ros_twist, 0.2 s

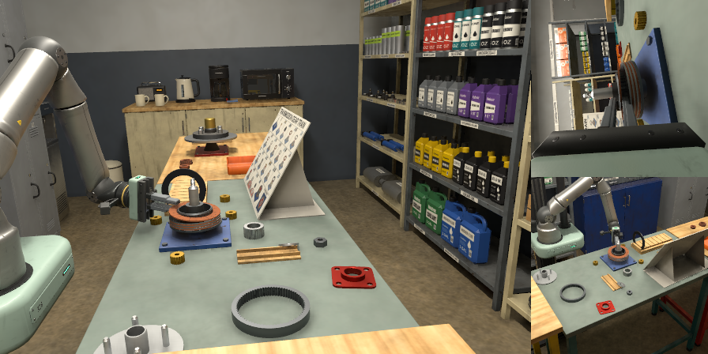R 346 327 897, 90 -42 -12, -11 5 -99, 10. Base. Camera 474 -727 1247, 10 96 -26, 99 -11 -3

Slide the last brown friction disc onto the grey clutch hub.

twist: {linear: {x: -0.057, y: 0.025, z: 0.002}, angular: {x: 0.00, y: 0.00, z: 0.00}}
gripper: {position: 0.017}
cmd_vel: {linear: {x: 0.000, y: 0.000}, angular: {z: 0.00}}
